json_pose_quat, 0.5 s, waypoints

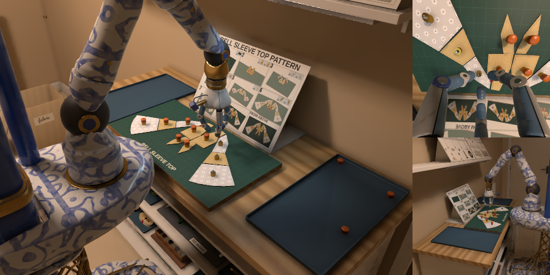R 447 -38 87, 0 -1 -100, 47 88 -1, 28, tips 0 -22 146, 19 11 146, -19 11 146. Base. Camera -207 -754 693, 54 63 -55, 76 -65 0
{"arm": {"position": [0.447, -0.038, 0.087], "rotation": [0.002, 0.244, 0.970, -0.004], "gripper": 0.028, "thumb": [0.000, -0.022, 0.146], "index": [0.019, 0.011, 0.146], "middle": [-0.019, 0.011, 0.146]}, "base": [0.000, 0.000, 0.000]}

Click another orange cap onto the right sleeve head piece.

{"arm": {"index": [0.019, 0.011, 0.147]}, "base": [-0.001, -0.110, 0.000]}
